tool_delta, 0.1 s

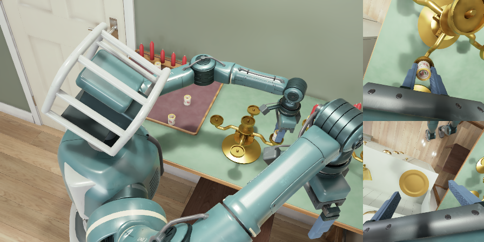R 247 567 355, 0 100 0, -20 0 98, 110. L 379 909 841, -2 100 1, 7 -1 100, 28. Base. Camera 1040, 3 71 70, 100 -4 0

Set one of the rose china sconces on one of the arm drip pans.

R500500500 L500500501500500500510
